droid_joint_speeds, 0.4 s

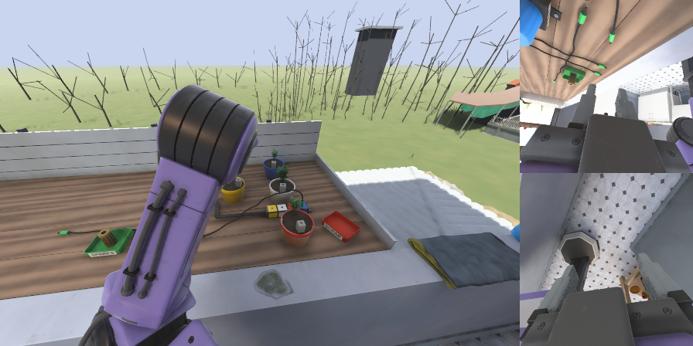R joints 159 -17 -58 79 73 -128 -4, 407 -423 374, 0 0 -100, 0 -100 0, 94. L joints 153 -7 -37 100 136 106 96, 333 470 191, -62 19 -76, -29 -96 0, 32. Torso joints 732. Base. Head 41 33. Camera 117 59 548, 63 56 -54, 66 -75 0

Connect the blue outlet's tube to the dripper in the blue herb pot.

[0.00, 0.00, 0.00, -0.01, 0.00, 0.00, 0.00, 0.00, -0.27, 0.18, 0.13, 0.18, 0.25, -0.62, 0.49, 0.66, -0.001, 0.000, 0.000, 0.000, 0.00, 0.00]
